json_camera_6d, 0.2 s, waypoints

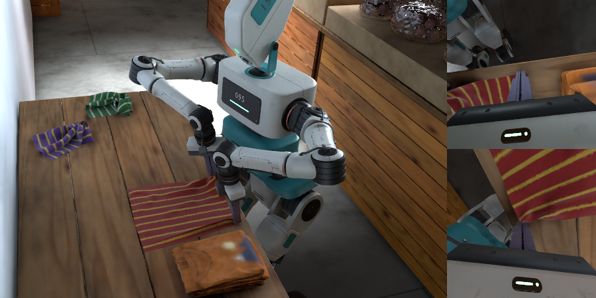R -30 95 1803, 16 74 65, -97 -1 24, 2. L 42 218 1627, 14 79 60, 31 54 -78, 2. Base. Camera 1864, 6 -84 -53
{"right": {"position": [-0.030, 0.095, 1.803], "rotation": [-0.188, 0.670, -0.718, -0.970, -0.010, 0.244], "gripper": 0.002}, "left": {"position": [0.042, 0.218, 1.627], "rotation": [0.941, -0.294, 0.171, 0.312, 0.545, -0.779], "gripper": 0.002}, "base": [0.000, 0.000, 0.000]}

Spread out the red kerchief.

{"right": {"position": [-0.030, 0.094, 1.803], "rotation": [-0.192, 0.660, -0.727, -0.971, -0.022, 0.236], "gripper": 0.017}, "left": {"position": [0.042, 0.220, 1.626], "rotation": [0.943, -0.267, 0.197, 0.314, 0.526, -0.790], "gripper": 0.017}, "base": [0.000, 0.000, 0.000]}
